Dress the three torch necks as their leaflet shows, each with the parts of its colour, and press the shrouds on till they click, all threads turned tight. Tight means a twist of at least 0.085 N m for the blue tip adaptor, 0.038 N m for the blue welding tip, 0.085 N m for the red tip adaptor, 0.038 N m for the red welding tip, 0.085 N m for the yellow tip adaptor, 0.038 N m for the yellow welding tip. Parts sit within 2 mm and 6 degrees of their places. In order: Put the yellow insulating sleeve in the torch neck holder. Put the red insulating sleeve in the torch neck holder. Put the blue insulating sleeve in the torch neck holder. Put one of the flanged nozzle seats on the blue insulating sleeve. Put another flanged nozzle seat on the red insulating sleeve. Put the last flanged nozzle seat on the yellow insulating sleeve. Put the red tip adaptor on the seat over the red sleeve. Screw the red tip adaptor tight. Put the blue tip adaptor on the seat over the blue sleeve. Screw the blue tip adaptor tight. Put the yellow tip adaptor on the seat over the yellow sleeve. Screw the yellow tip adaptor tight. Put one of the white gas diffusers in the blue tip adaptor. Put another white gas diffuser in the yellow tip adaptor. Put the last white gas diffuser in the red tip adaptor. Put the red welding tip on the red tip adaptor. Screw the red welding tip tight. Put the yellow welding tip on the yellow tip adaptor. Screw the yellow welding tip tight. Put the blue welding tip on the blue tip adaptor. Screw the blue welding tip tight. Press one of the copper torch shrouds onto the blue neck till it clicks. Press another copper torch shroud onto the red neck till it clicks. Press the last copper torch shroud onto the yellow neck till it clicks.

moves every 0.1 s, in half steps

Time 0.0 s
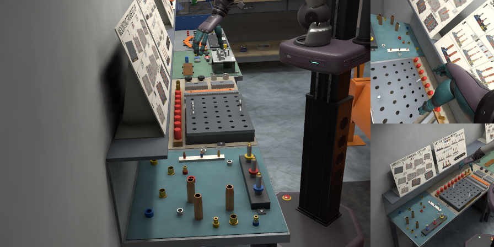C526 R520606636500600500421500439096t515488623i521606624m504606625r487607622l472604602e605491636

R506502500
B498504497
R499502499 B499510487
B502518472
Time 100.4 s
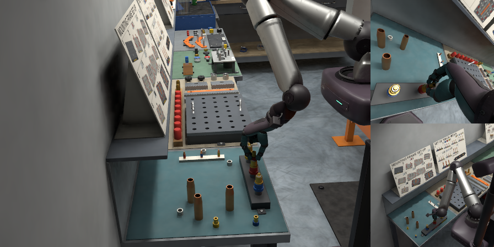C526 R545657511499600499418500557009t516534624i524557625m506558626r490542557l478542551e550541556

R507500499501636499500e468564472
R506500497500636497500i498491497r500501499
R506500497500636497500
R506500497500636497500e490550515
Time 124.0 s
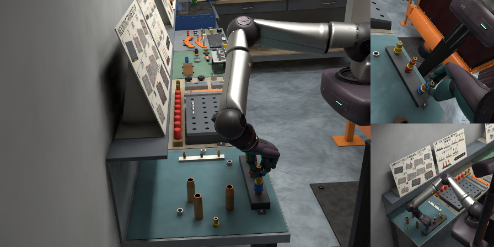C526 R545656488501600506587496550007t514535624i526560626m506554624r490543556l478542551e540568544

R506500503499490501500t500499500i500501500m500501500
R504500502500484500500t500497500i500503500m500504500
R504500502500462500500t500495500i500505500m500508500
R503498503500434500500t501493499i499506499m500511500r500499502l500499501
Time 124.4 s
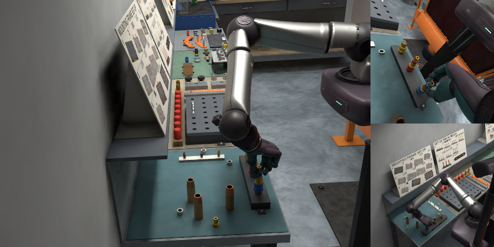C526 R546656488500600506581496558014t514532625i526563626m506558624r490543556l478542551e540567543

R503498503499404501500t501495499i499504499r500498506l501498505
R503498503497382500500t501498500i498501500m500504501r500498504l500498504e498476449
R506498503499372499500i499499500m500501501r500498507l501498506
R504498504499368499500
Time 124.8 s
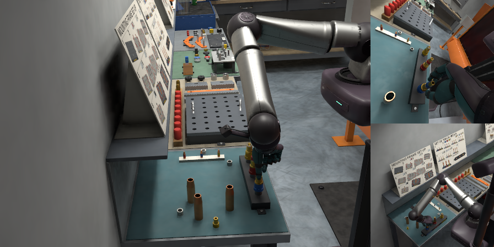C526 R546656488497600503524497597024t515527624i524566626m506565625r490540562l478539556e540563535

R506498506500366500500t500501500r500499505l501500504e506458478
R503498506500366500500r500500502l500500502e509454492
R503498506500366500500
R503498506501366499500l500500501
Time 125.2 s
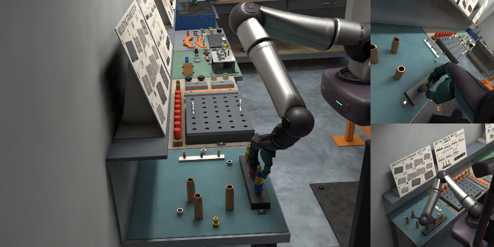C526 R546656488496600500449498586023t515528624i524565626m506565625r490540566l479539559e541555533

R503498506501366499500e519440534
R503498506501366499500
R501498504500366497500
R501496504500366497500e542432582
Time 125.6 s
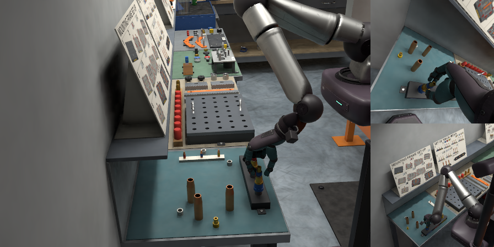C526 R546656489498600499406498534023t515528624i524565626m506565625r490540566l479539560e545545539

R501498504500366500500
R501498504500366500500
R501498504500366500500e559448596
R500498503501366499500
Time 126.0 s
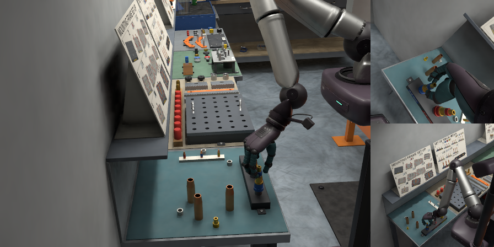C526 R546656488500600499413499450023t515528624i524565626m506565625r490540566l479539560e553534553

R500498503500366500500
R498500504500368500500
R497500506500380500500
R496500507501398501500
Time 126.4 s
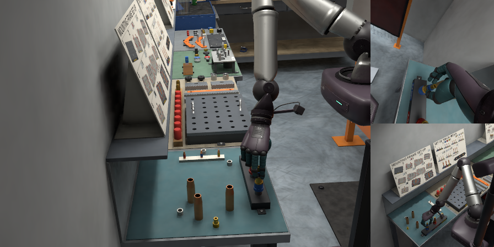C526 R546656488500600500470500405023t515528624i524565626m506565625r490540566l479539560e560532566

R496500507500432500500
hold
R499498501
hold
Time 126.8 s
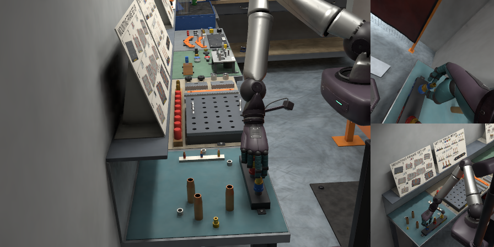C526 R545656489500600500492500400023t515528624i524565626m506565625r490540566l479539560e560537571

R500498500500500500500
hold
Rt500505500i500494500m500495500
hold
Ri500494500m500495500
Rt500504500i500494500m500495500
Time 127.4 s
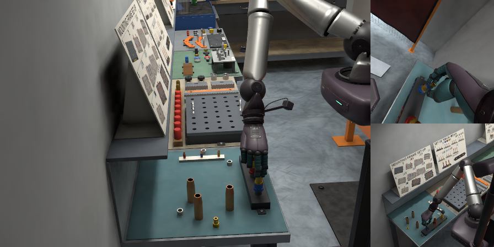C526 R545656489500600500492500400014t515532624i524560626m506561626r490540566l479539560e560537571

Rt500499500i500494500m500499500
Rt500503499i499498499m500498499
Rt501510497i498496498m500496498r500500499l500500498
Rt501513496i498495497m500494497r500500497l501500497
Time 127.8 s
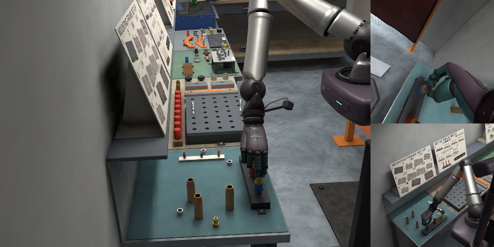C526 R545656489500600500492500400012t515532624i524558626m506560626r490540566l479539560e560537571

R503500500500516500500
R501498499500546500500i499493498r500500497l501501497
R503498500500580500500r500500497e497462453
R503498500500610500500l500500498
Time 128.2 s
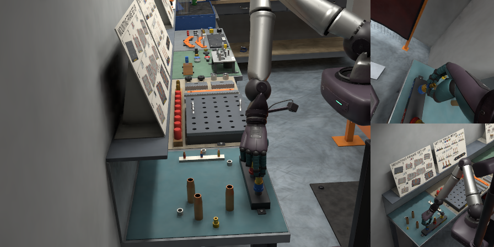C526 R545656489501600500478500402010t515533624i524557625m507559625r490540562l479540556e560534568

R503500503500626500500t501513496i499495498m499494498r500500497l500500498
R503498503501634501500t502515495i499495498m499493497l500500498e461496407
R503498503501636501500t503517495i499494498m499492497r500501497l500501498
R504500504503638500500l500501498
